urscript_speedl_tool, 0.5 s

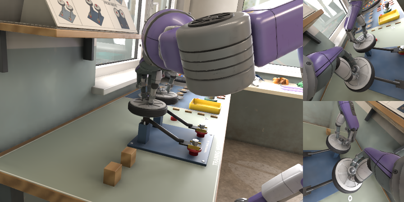R 62 196 861, 2 100 -2, -89 1 -45, 25, tips 14 27 124, 24 68 125, 5 67 125, -10 43 55. L 12 195 716, 1 100 -1, 30 -1 -95, 27, tips 15 -27 124, 24 -69 125, 7 -69 125, -10 -43 56. Base. Camera 349, 3 27 96, 99 -10 0

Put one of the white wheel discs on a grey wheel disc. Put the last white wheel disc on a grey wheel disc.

speedl(in_tool([0.000, 0.000, -0.001, 0.00, 0.00, 0.00]), a=5) # right
rq_move(180) # right
set_thumb([-0.003, -0.044, 0.012]) # right
set_index([0.003, 0.021, 0.005]) # right
set_middle([-0.001, 0.024, 0.008]) # right
set_ring([0.000, 0.000, 0.000]) # right
speedl(in_tool([0.000, 0.000, 0.001, 0.00, 0.00, 0.00]), a=5) # left
rq_move(224) # left
set_thumb([0.000, 0.000, 0.000]) # left
set_index([0.000, 0.000, 0.000]) # left
set_middle([0.000, 0.000, 0.000]) # left
set_ring([0.000, 0.000, 0.000]) # left
set_base([0.000, 0.000, 0.000])
